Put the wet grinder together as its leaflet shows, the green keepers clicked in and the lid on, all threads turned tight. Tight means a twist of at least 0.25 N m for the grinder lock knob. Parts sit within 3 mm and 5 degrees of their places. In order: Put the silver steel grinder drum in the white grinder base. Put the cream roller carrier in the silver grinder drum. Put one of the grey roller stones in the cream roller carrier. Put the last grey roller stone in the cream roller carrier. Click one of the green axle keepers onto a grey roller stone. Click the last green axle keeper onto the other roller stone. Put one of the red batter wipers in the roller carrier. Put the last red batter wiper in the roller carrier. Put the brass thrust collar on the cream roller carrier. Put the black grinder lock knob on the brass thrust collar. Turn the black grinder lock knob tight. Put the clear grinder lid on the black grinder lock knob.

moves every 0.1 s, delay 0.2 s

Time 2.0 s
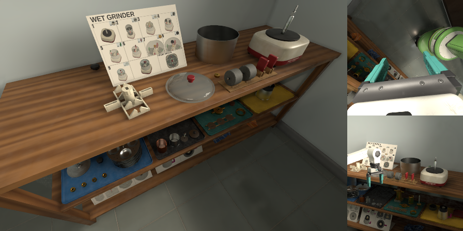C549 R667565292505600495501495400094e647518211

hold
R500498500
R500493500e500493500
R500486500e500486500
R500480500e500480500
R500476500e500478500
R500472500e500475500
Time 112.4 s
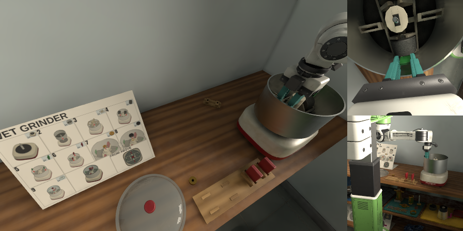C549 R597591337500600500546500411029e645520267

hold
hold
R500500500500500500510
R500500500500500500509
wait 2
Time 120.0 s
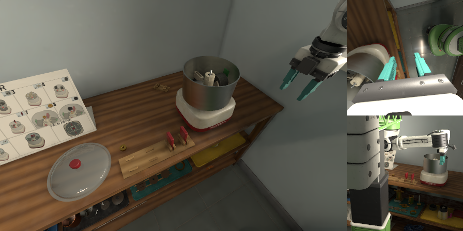C549 R596576337500600500546500411050e644511266

R484499499500493500500
R470499499500488500500
R459499499500483500500
R450499499500480500500e486497530
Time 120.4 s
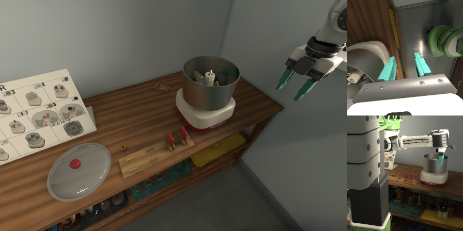C549 R590575337500600500554500416050e642511269

R447499498500478500500
R446499498500478500500
R445499498500478501500
R445499498500477501500e473499538
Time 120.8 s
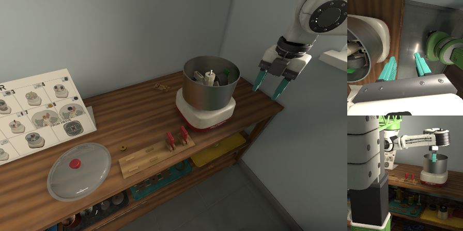C549 R568575337501600500577500436050e635511283

R446499498500477500490
R447501499500478500500
R449504499500478500500
R454512499500478501500
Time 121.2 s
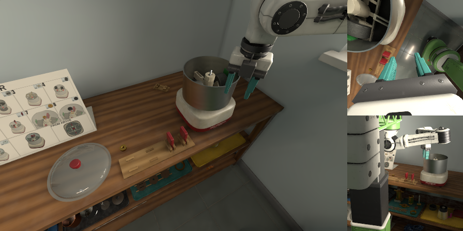C549 R545575336500600500594500465050e623511299

R459521498500478501500e470513527
R466533499500478501500
R471541499501478500500
R474546499501478500500
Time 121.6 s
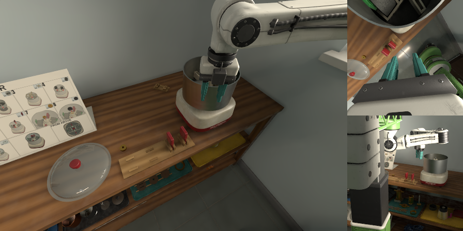C549 R528584335500600500600500497040e610517311

R475547499500477500500
R475547499500478501500e476529513
R477544499500480501500e477524511
R481536499501483501500
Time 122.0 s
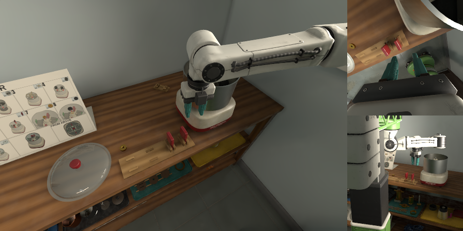C549 R517604335500600499596500529040e600530318

R487526500501488500500
R493514500501493500500
R497506500
R499501500500499501500
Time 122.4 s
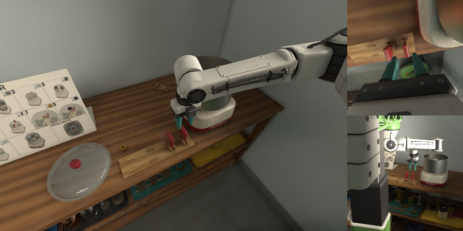C549 R511615335501600500589499546040e593536321

hold
hold
hold
hold
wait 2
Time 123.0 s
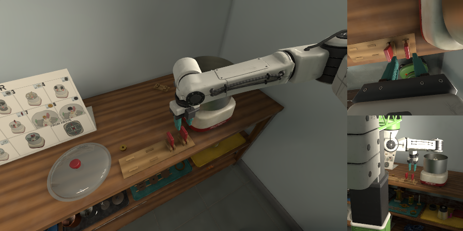C549 R511615335500600500588500547040e593537320

R501500500
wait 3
R501503500
R502507500
R503513501
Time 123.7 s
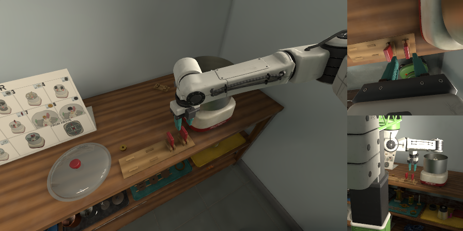C549 R511616335500600500588500547040e594537320

R503517502
R503521502
R502522500
R501519500
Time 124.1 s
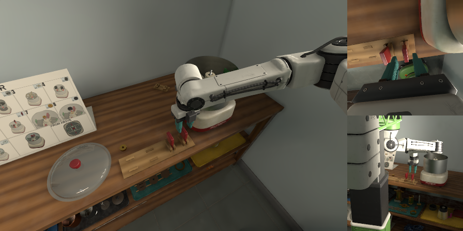C549 R512623335500600500588500547040e594541320

R500515500
R500510500
R500506499
R500503500
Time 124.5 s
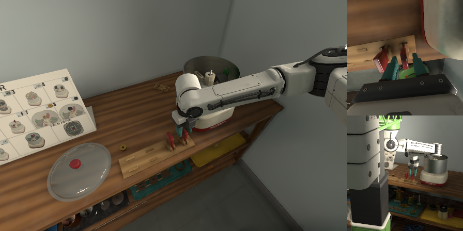C549 R512630335500600500588500547040e593546319

hold
hold
R500499500500500499460
hold
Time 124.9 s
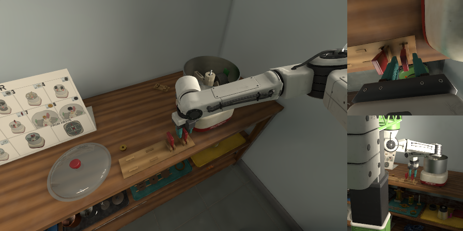C549 R512630335500600500588500547040e593546319

R500500500
hold
hold
hold
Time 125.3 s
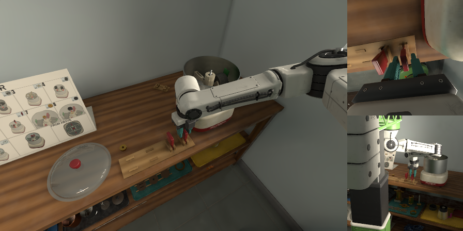C549 R512631335501600500588499547023e593546319

hold
hold
hold
hold
R500495500
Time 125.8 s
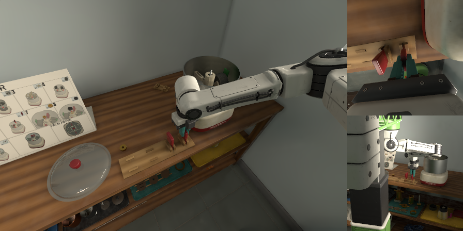C549 R512630335500600500588500547013e593546319

R500488500
R500476500
R501467500
R502457502e505471502
R504452503e506467501
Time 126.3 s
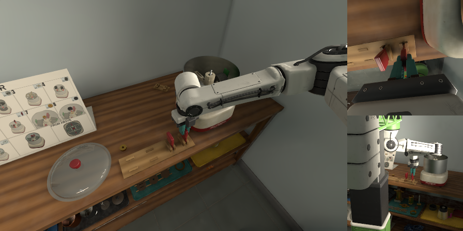C549 R512624335500600500588500547013e594541320

R506448504e510466498
R507445505
R508444507499501500500
R509444506e508465494
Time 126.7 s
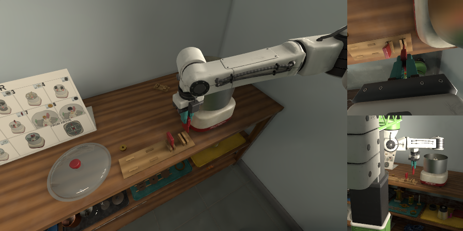C549 R514604337500600500588500547013e598528319

R510444507e509464492
R510444508e508466491
R511447510e506469491
R515452512e507473490
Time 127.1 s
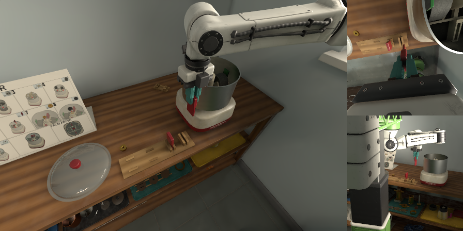C549 R518580340500600500589500547013e601513316

R523463517
R531475524
R538487530e517500489
R542494533500501500500e517502489
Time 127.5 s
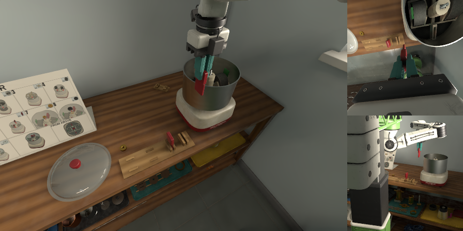C549 R526562346500600499589500547013e606505312

R542500532e515505491
R536505528e511507494
R526514520
R516524512
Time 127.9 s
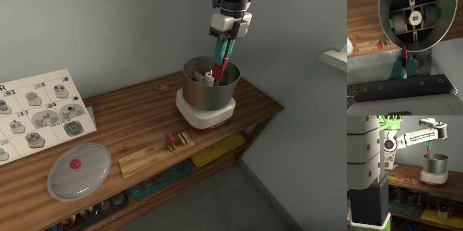C549 R543560359500600499589501546013e612507308

R507531505
R501533501e503517501
R500529500e502515501
R500523500e501511501
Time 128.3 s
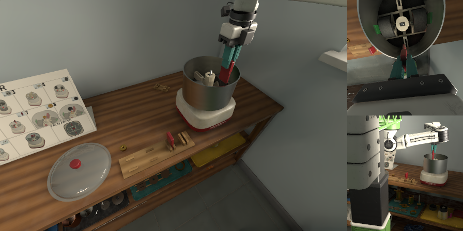C549 R549570364500600499589500546013e614515308

R500515499
R499509499
R500504500
hold
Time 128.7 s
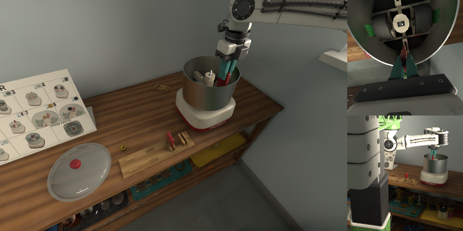C549 R549579364500600499589500546013e614518308

hold
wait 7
R501500500
R502501501
R502501501
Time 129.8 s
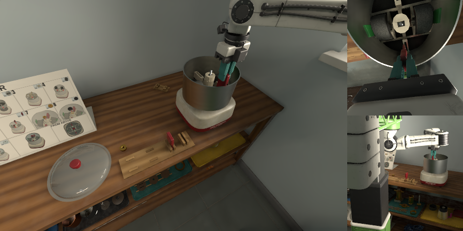C549 R549580364500600499589500546013e614519308

R502503501
R502506501
R501509501
R500509500
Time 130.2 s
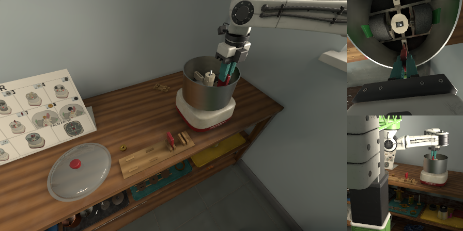C549 R550582364500600499589500546013e614520308

R500507500501500500500
R500505500
hold
hold
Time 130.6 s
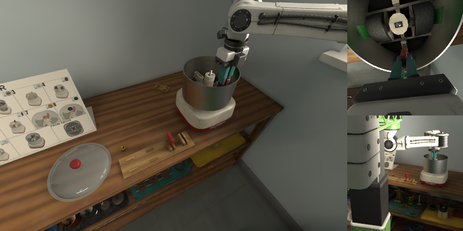C549 R550585365500600500589500546013e615522308

hold
R500503499
R500507499
R500514500
R500518500
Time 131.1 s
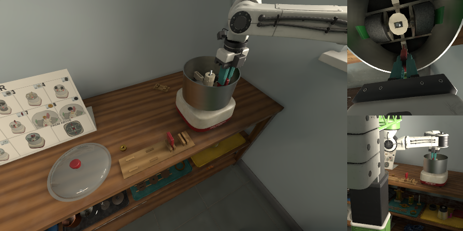C549 R550586364500600500589500546013e615523308

R500518500
R500514500e500505502
R500509500
R500504500
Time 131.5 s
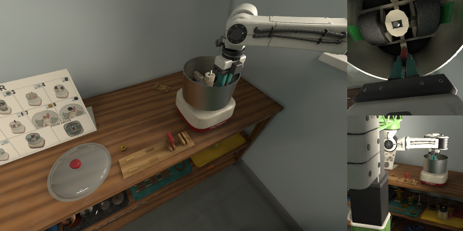C549 R550593364500600500589500546013e614527309

R500502499
hold
hold
hold
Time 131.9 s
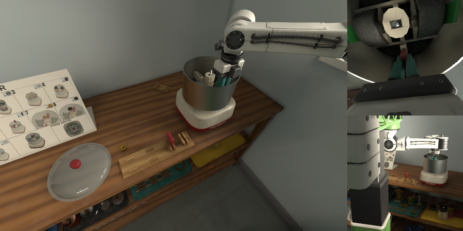C549 R549595364500600500589500546013e614527309

R500500500500500500515
hold
hold
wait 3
R500499500
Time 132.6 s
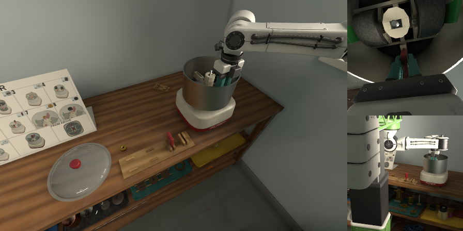C549 R549595364500600500589500546028e614527309

hold
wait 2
R500493500
R500485500
R500473500
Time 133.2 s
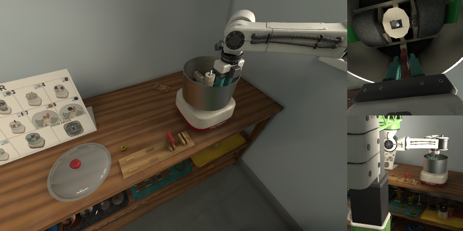C549 R549594364500600500589500546028e614527309

R499464499
R492463494e498478500
R483468487e493478503
R471478479e489483506
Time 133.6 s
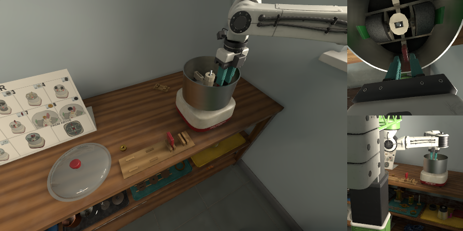C549 R548581364500600500589500546028e614520308

R461489473e486491509
R455496469e482495512
R454501467499500500512e479499514
R457509469e477503515
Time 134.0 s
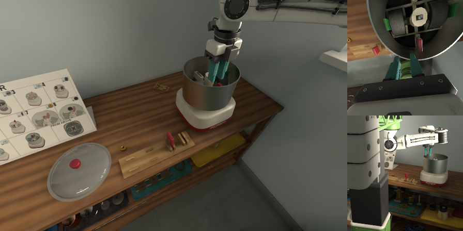C549 R533575353500600500589499546028e609515312

R461518473e479508514
R467531476500499501500e480517513
R471540479e481523512
R474546481e481527511
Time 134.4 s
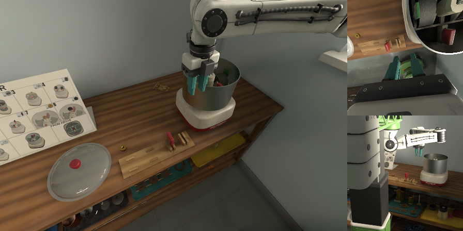C549 R517582341500600500589500546039e599518318

R474548482
R475548482
R476545483
R481538485
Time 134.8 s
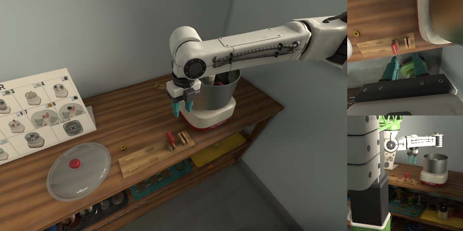C549 R506601334500600500589500546040e590530322

R485529489500499500500
R491517494
R496507497
hold
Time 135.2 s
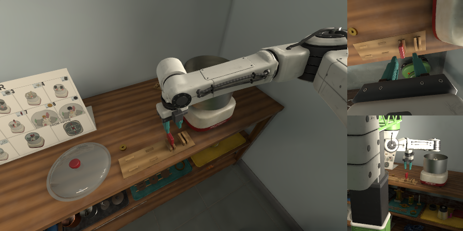C549 R499614329500600499588500547040e584539324

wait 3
R500500500
hold
hold
R499503500
R499507499
R497513498
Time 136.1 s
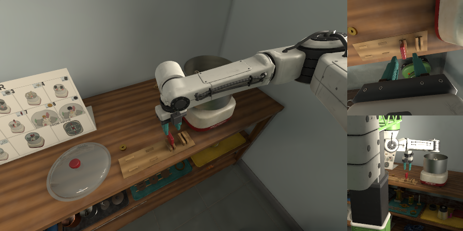C549 R499615329500600500588500547040e583539324

R496518499e494508500
R497521499
R499521499
R500519500
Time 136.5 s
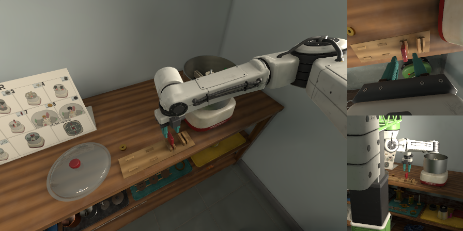C549 R498622328500600500588500547040e581544324

R500515500
R500511500501501500500
R500506500
R500502500
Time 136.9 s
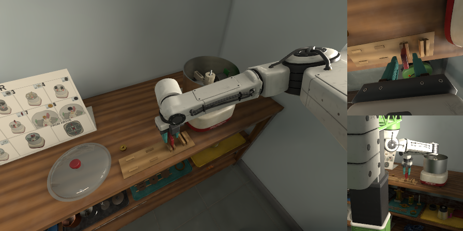C549 R498629328500600500588500547040e580548323

hold
R500500499500500500460
hold
hold
hold
